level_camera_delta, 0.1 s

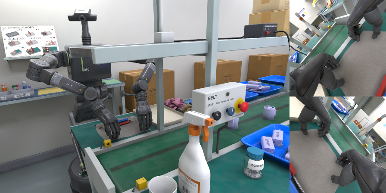R -185 446 915, 0 100 1, 81 1 -58, 41, tips 15 19 125, 21 74 125, 4 75 125, -13 75 122, -27 77 109. L -39 446 995, 0 100 0, -14 0 99, 41, tips 15 -19 124, 21 -74 125, 4 -75 125, -12 -76 121, -28 -78 109. Base. Camera 461, -1 27 96, 100 5 0

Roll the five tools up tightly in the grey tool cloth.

R498502501500500500490t500506500i500495500m500495500r500494500l500495500 L500503503500500500491t500494500i500505500m500504500r500505500l500504500 B500500500
